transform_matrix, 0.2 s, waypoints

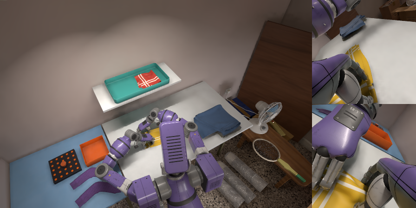R 613 40 16, -6 0 -100, 5 100 0, 48, tips 15 15 125, 21 78 126, 4 77 126, -12 78 122. L 506 45 16, 0 -4 -100, -8 100 -4, 40, tips 15 -21 124, 21 -74 125, 4 -77 125, -12 -74 122. Base. Camera -250 219 1329, 64 -21 -74, -35 -94 -3
right matrix: -0.997 0.052 -0.060 0.613 0.052 0.999 0.002 0.040 0.061 -0.001 -0.998 0.016; gripper: 0.048; thumb: 0.015 0.015 0.125; index: 0.021 0.078 0.126; middle: 0.004 0.077 0.126; ring: -0.012 0.078 0.122
left matrix: -0.997 -0.079 0.001 0.506 -0.079 0.996 -0.041 0.045 0.003 -0.041 -0.999 0.016; gripper: 0.040; thumb: 0.015 -0.021 0.124; index: 0.021 -0.074 0.125; middle: 0.004 -0.077 0.125; ring: -0.012 -0.074 0.122
base: 0.000 0.000 0.000

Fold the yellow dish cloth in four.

right matrix: -0.997 0.051 -0.061 0.613 0.051 0.999 0.003 0.037 0.061 -0.001 -0.998 0.016; gripper: 0.044; thumb: 0.015 0.016 0.125; index: 0.021 0.075 0.126; middle: 0.004 0.076 0.126; ring: -0.012 0.075 0.122
left matrix: -0.996 -0.084 0.005 0.506 -0.084 0.996 -0.043 0.042 -0.002 -0.044 -0.999 0.016; gripper: 0.032; thumb: 0.016 -0.027 0.123; index: 0.021 -0.070 0.125; middle: 0.004 -0.074 0.125; ring: -0.012 -0.070 0.122
